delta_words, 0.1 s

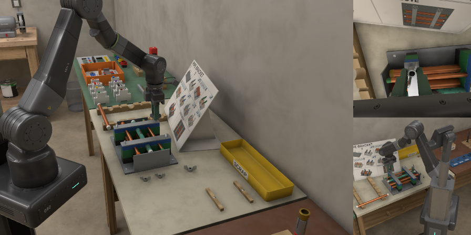R -80 610 1234, 0 100 0, 36 0 -93, 16. Base. Camera 724, 1 45 89, 100 -2 0

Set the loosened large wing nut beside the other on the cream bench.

R right 1 up 3 near 1 tipaway 0 close 16 B500500500
